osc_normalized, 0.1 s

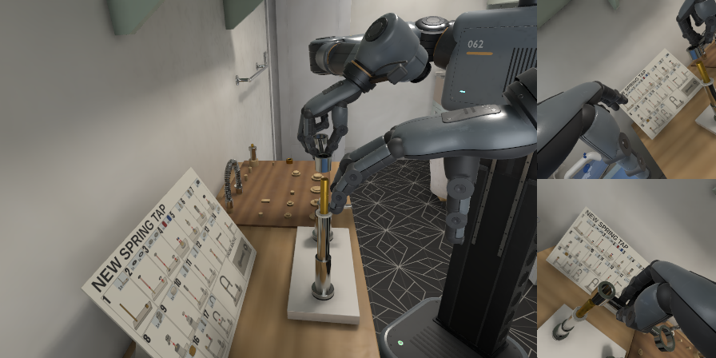R 594 -77 348, 3 -3 -100, 81 -58 4, 5, tips 17 36 123, 24 58 125, 6 58 124, -14 43 56. L 718 190 386, 15 -21 -97, -55 79 -26, 96, tips 17 13 122, 29 -106 123, 6 -107 125, -18 -107 121. Base. Camera 983 374 570, -46 -78 -42, -85 53 -6

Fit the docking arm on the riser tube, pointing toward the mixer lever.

[0.001, 0.005, -0.003, 0.000, 0.000, 0.000, 1.00, 0.000, 0.000, 0.000, 0.000, 0.000, 0.000, 0.000, 0.000, 0.000, 0.000, 0.000, 0.000, 0.000, 0.000, 0.000, 0.000, 0.000, 0.000, -1.00, 0.000, 0.000, 0.000, 0.000, 0.000, 0.000, 0.000, 0.000, 0.000, 0.000, 0.000, 0.000, 0.000, 0.000, 0.000]
